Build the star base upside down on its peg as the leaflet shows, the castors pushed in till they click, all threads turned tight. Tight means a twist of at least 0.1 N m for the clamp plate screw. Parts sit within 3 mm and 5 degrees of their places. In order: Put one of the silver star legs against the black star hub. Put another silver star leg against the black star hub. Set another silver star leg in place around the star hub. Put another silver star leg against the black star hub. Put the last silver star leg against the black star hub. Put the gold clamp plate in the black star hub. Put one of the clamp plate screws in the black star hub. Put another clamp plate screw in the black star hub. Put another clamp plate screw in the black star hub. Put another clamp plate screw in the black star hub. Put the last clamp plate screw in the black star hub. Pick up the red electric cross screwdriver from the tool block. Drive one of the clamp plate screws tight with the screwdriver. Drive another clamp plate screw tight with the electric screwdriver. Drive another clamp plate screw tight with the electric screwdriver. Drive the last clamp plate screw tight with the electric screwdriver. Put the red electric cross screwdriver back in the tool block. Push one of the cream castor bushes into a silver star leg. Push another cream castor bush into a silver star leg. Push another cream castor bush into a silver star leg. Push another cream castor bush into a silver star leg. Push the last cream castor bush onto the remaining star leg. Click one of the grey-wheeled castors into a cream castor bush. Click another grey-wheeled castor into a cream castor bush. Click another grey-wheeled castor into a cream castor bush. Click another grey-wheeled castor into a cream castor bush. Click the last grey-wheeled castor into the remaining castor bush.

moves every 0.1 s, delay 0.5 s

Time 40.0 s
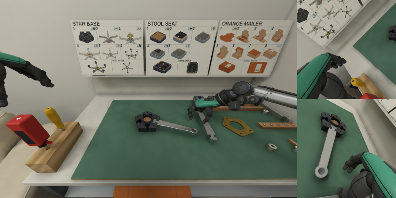C533 R562593344499600500416499555044t515517625i524576626m506576626r490540566l478539559e619537257 L409539317500600500480500402096t515512623i521394624m504394625r487393622l472396602e372535229 E500520

R513500502500485499500
R509500502500490499500
hold
R501500500500499500500
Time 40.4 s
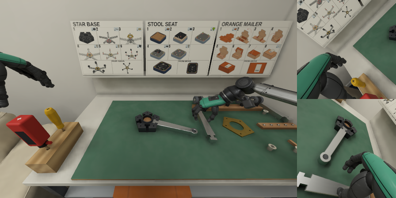C533 R569593346499600500404499529044t515517625i524576626m506576626r490540566l478539559e616538261 L409540317500600500480500402096t515512623i521394624m504394625r487393622l472396602e372536229 E500520

hold
hold
R499508499
R499516499
